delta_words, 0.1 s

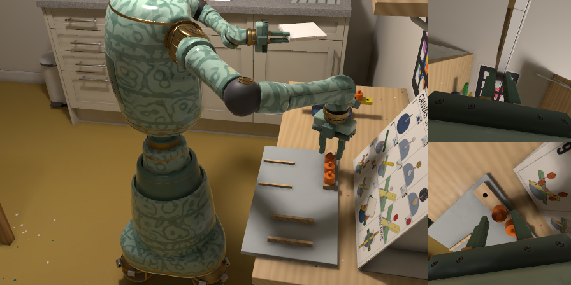R 306 806 1078, 0 100 1, 78 0 -62, 43. L 250 695 1688, 100 3 -4, 3 -100 1, 15. Base. Camera 870, -3 57 82, 100 5 0

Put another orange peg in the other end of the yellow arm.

R down 18 away 1 tipaway 0 L right 0 tipaway 0 close 8 B500500500
